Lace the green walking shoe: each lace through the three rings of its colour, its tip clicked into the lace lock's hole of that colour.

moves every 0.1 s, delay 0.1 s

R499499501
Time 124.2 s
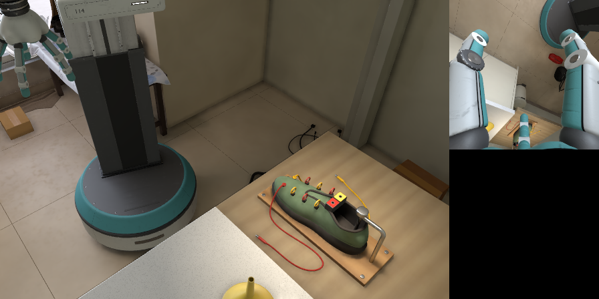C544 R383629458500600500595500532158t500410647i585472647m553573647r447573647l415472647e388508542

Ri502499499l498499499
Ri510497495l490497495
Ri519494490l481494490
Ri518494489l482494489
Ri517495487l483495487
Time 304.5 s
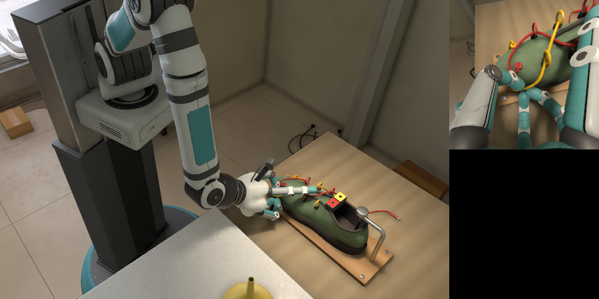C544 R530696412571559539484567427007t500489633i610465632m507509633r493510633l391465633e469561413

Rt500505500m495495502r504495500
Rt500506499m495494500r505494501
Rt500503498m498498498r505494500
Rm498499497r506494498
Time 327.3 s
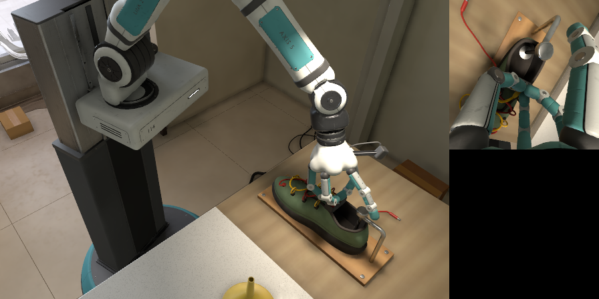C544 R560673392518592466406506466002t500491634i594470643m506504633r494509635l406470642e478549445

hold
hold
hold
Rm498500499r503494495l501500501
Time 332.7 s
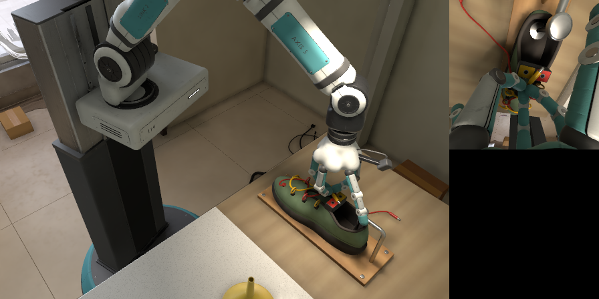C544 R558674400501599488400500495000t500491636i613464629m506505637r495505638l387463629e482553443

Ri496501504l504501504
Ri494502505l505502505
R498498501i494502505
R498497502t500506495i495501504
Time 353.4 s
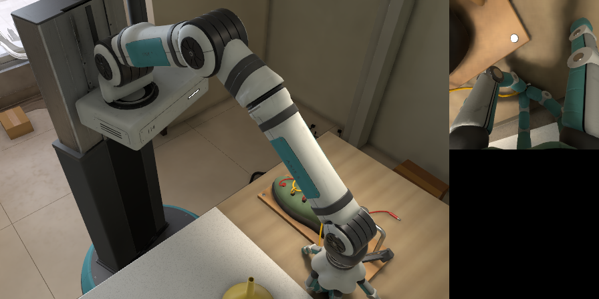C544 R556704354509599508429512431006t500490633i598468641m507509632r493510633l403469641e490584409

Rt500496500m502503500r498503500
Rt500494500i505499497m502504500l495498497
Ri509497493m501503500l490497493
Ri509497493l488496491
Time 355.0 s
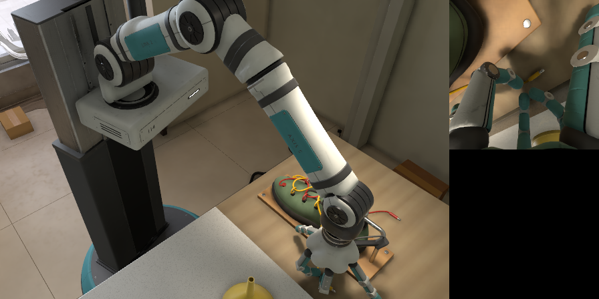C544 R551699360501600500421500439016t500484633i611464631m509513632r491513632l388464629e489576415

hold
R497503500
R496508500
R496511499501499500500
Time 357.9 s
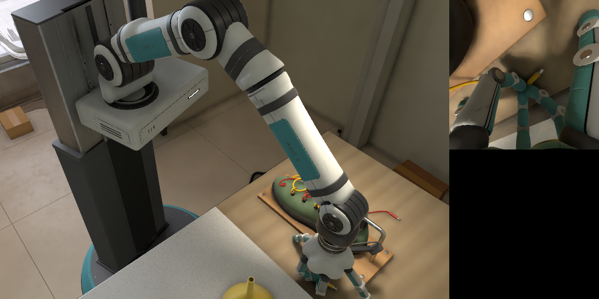C544 R550704360500600500422500437000t500491636i605466636m505505636r494504636l396466636e490578414

R499479500
R499483500
R499489500i499500500
R499495500
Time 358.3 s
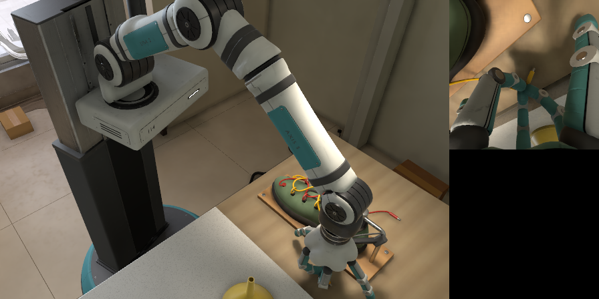C544 R550696360500600500422500437000t500491636i602467638m505505636r494504636l398467638e488574415

hold
hold
hold
hold
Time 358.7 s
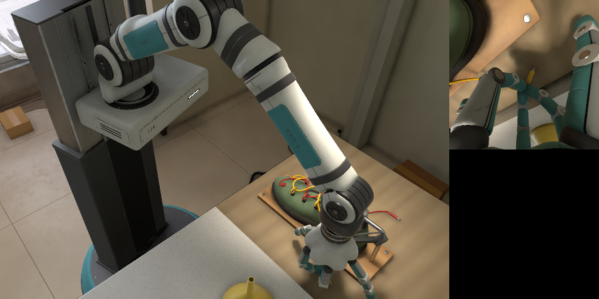C544 R550696360500600500422500437000t500491636i601467638m505505636r494504636l398467638e488574416

hold
R498494504
R498488509500501500500
R498479516501501501500
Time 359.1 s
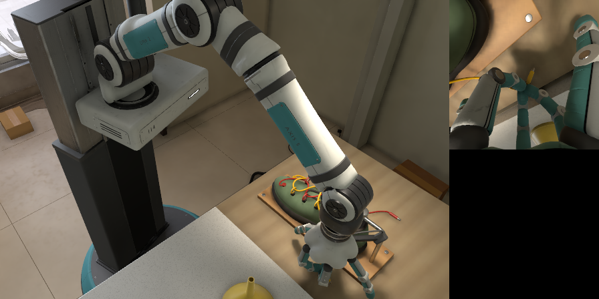C544 R549694361500600500422500438000t500491636i601467638m505505636r494504636l398467638e488573416

R496473522
R496469524501501501500
R496468526501502502500
R497469527502502502500
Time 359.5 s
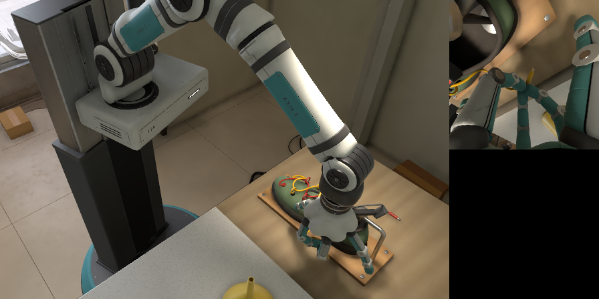C544 R549683370498600501421500439000t500491636i601467638m505505636r494504636l398467638e484564423

R497470528502501502500
R497471530502501502500
R498472530502502502500
R500475531503502503500
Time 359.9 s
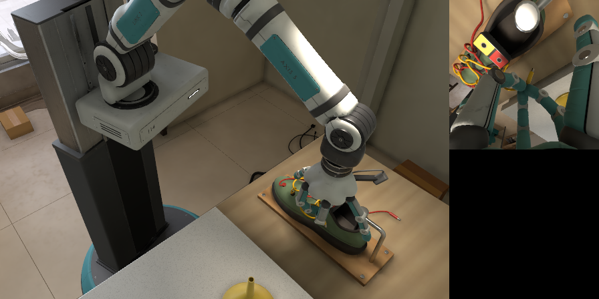C544 R548670383496600503420499441000t500491636i601467638m505505636r494504636l398467638e480556431

R504478530504501504500
R514483525505501505500
R521490520506501506500
R524497512507501506500
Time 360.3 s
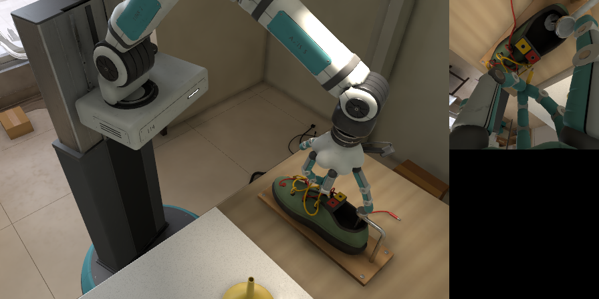C544 R552661395489599509418497442000t500491636i601467638m505505636r494504636l398467638e479553437

R522500506507500506500
R514501502505500504500
R507501501503500502500
R502500500
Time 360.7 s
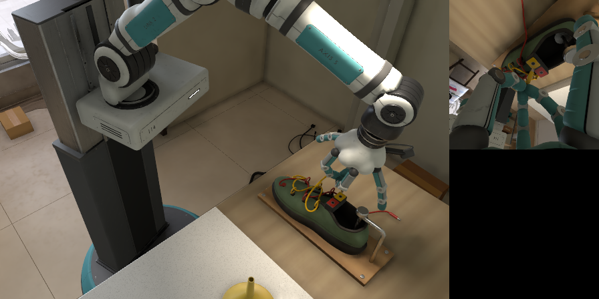C544 R561662398482597518418495442000t500491636i601467638m505505636r494504636l398467638e489562434

hold
hold
hold
hold
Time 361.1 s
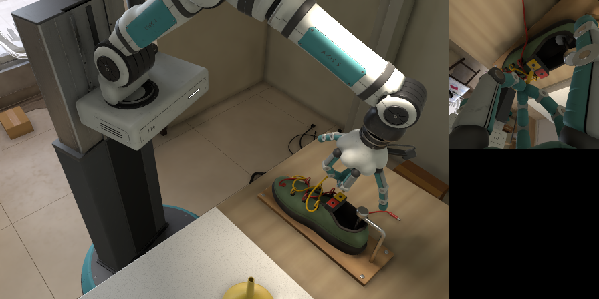C544 R561662398482597518419496442000t500491636i601467638m505505636r494504636l398467638e490563433

R498499499
hold
R498499499
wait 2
R497501500
R495504500
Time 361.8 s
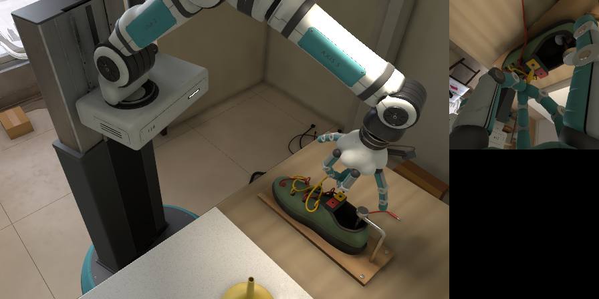C544 R561662398482597518419496442000t500491636i601467638m505505636r494504636l398467638e490563433

R495506500
R496506500
R497505500
R499504499
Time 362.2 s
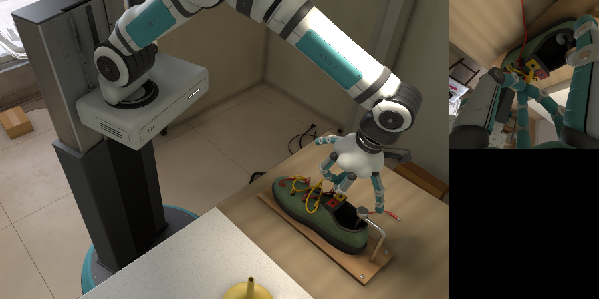C544 R560664398482597518419496442000t500491636i601467638m505505636r494504636l398467638e490563433

R500504498
R500504498
R501504498
R502503497
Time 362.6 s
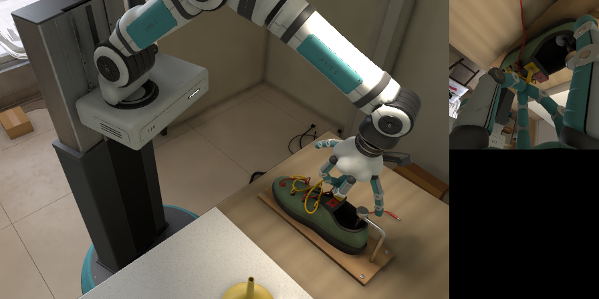C544 R560666398482597518419496442000t500491635i601467638m505505636r494504635l398467638e491564432

R502503496
R502504497
R501504498
Rm497497497
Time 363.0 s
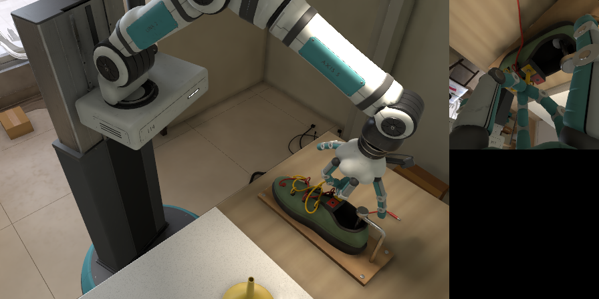C544 R561667396482597518419496442000t500492635i601467638m505505635r494504635l398467638e492565432

R498503500
hold
hold
hold
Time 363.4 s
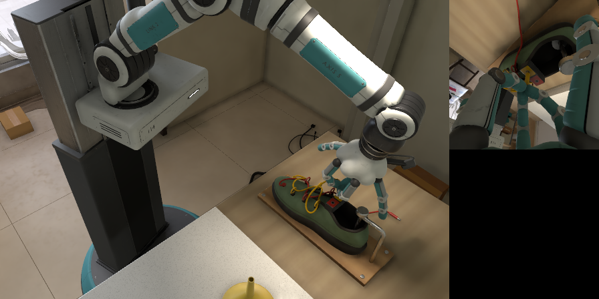C544 R562667396482597518419496442000t500492635i601467638m505506635r494504636l398467638e492566431

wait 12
R499502501
R501502502t500508494i501500500m495494495r507495495
R502502502t500512490i499500501m493491491r509491491l502500501
R502502502t500516486i495502503m490488488r512488487l505502503
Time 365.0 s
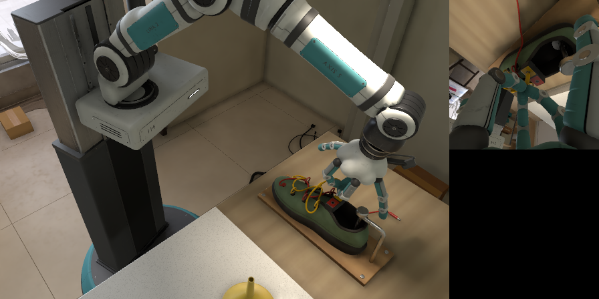C544 R562667396482597518419496442000t500492635i602467638m505506635r494504636l398467638e492566431

R500503502i493502504l506502504
R498504501i493502504l506502504
R497505501i494502503l506502503
R497507501i494502503l506502503
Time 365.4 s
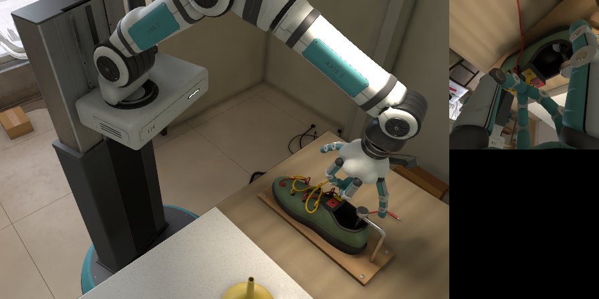C544 R563667397482597518419496442000t500493634i596469641m505505634r494503635l404469642e493566432

R498508501
R497509502i497501502l503501502
R497508502
hold
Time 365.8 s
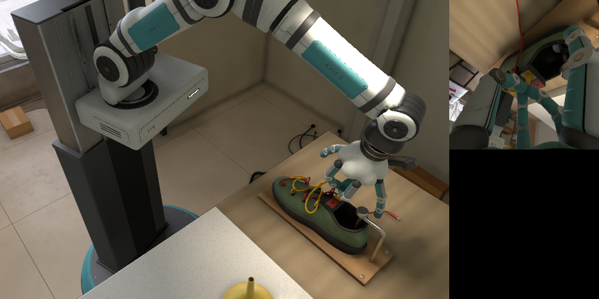C544 R563668397482597518419496442000t500493633i590471644m505505634r494503635l410471644e493567431

R498506501
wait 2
R498504501
R498502501
R498501501501500501500
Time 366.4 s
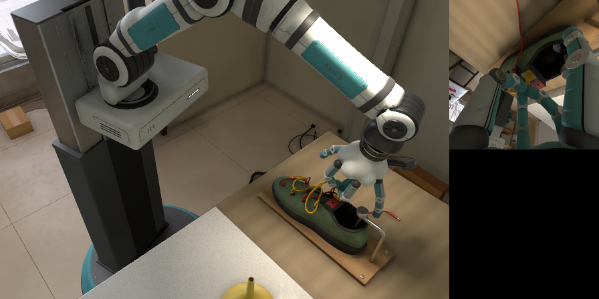C544 R563668397482597518419496442000t500493633i589471645m505505634r494503635l411471645e493567431

R498499501
hold
R498499501
Rt500513488m491489489r511490489
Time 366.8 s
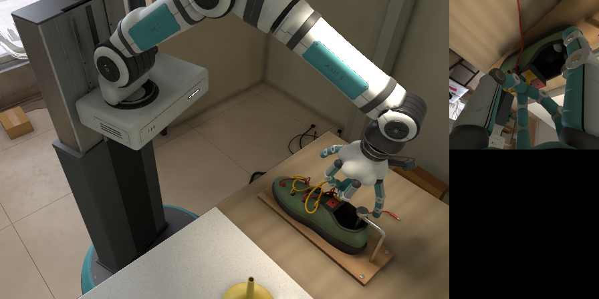C544 R563668397481596518419495442000t500493634i589471645m505505634r494503635l411471645e493567431

Rt500513489i499500500m492489490r510491490l501500500
Rt500509493i498501501m494493494r508494494l502501501
R498498500t500506495m496495496r506497496
Rt500506495i501500500l499500500
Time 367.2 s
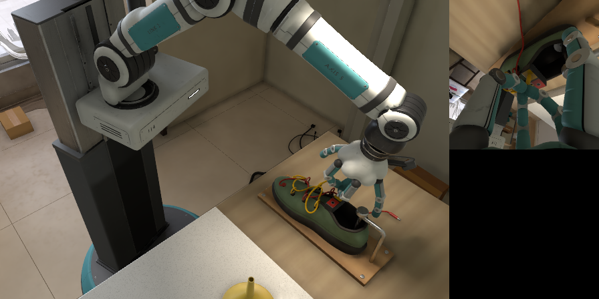C544 R563668397481596519419495442000t500493634i588471645m505506635r494503635l412471646e493567431

R499497500t500505496i503499498m496496497r505498497l497499498
R499496500i507498496l493498496
R499496500t500505496i509497495m497496497l491497495
R498496500i508497496l492497495
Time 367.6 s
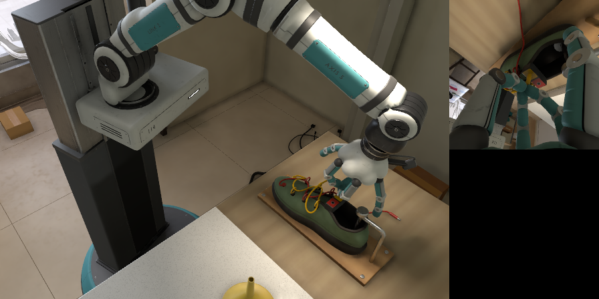C544 R563668397481596519419495442000t500492635i591471644m505506635r494504636l409471644e493566432

Ri506498497l494498496
Ri504499498
hold
hold
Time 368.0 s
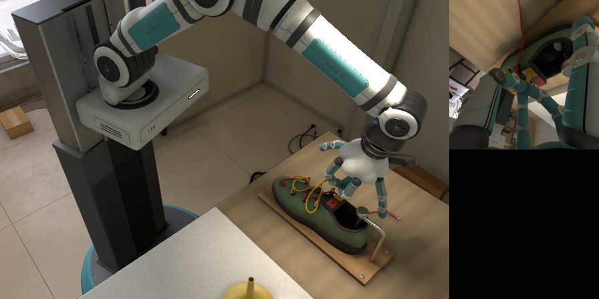C544 R562667397481596519419495442000t500492635i600468639m505505635r494504636l400468639e492566432

Ri499500500m496497497
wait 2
Rt500504496i502499499m497498497r504498497l498499499
Rt500499497i507498495m500502497r501503497l495498497
Rt500493497i510497492m503507497r497507497l492497494
Rt500492498i511497491m503508498r497508497l491497493
Ri507498494l492498494
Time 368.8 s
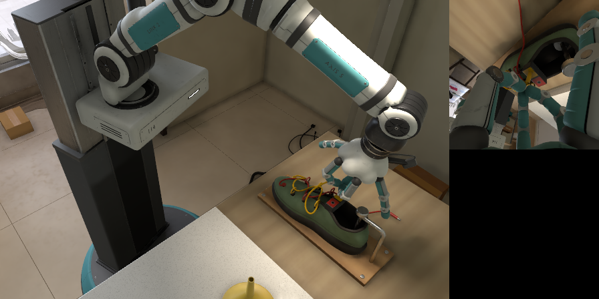C544 R562667397481596519419495442007t500488632i607465634m507508632r492508634l394465635e492566432

Rl495498496
Rt500499501
Ri501499499
R499497499
R499494499
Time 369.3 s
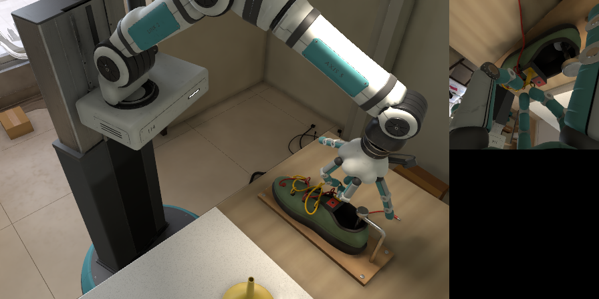C544 R562667397481596519419495442016t500484633i612464629m509513633r491513633l387463629e492566432

R498488501
R496481503
R495479505
R495481505
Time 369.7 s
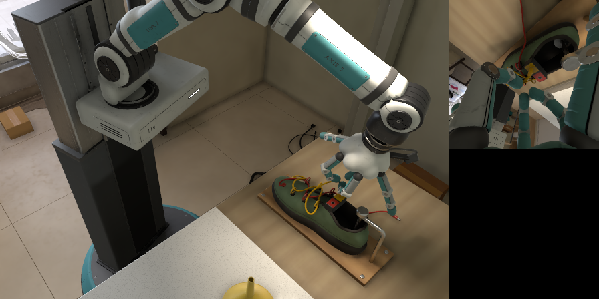C544 R562662397481596519419495442016t500484633i613463629m509513633r491513633l388463629e491564433

R496487503
hold
hold
hold
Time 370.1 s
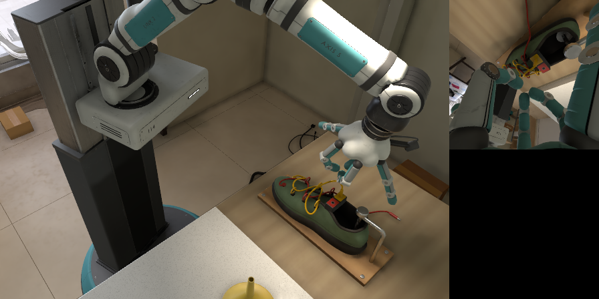C544 R561657399481596519419495442016t500484633i613463629m509513633r491513633l387463629e489561434

R503504501500500499500
R510510503499499498500
R519518506497498497500
R527525508496498496500
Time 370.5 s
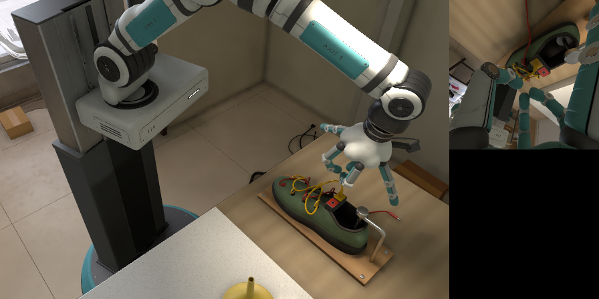C544 R563659400482597518419496442016t500484633i613463629m509513633r491513633l387463629e491563434

R531531509496497495500
R531533508496497495500
R531534507496497495500
R531534507496497494500
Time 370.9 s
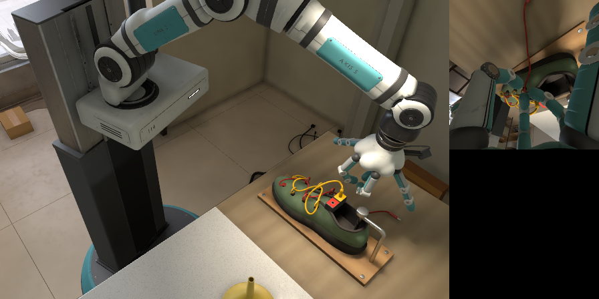C544 R577672403487599512421497439016t500484633i613463629m509513633r491513633l388463629e499571435

R531534508496496494500
R530533507496496494500
R529533507496497494500
R527530506496497494500
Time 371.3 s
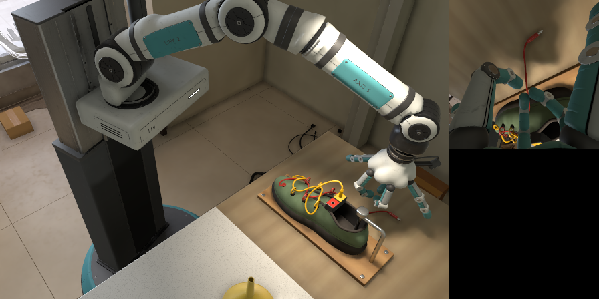C544 R591688406494600505424499434016t500484633i613463629m509513633r491513633l388463629e508584436

R521522505497497496500
R513513503498498497500
R505506501
hold
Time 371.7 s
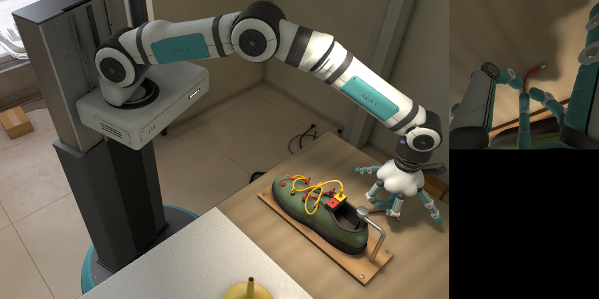C544 R601698408499600501427500432016t500484633i613463629m509513633r491513633l388463629e513594438

hold
hold
R498500500500497500500
R498501499500493500500
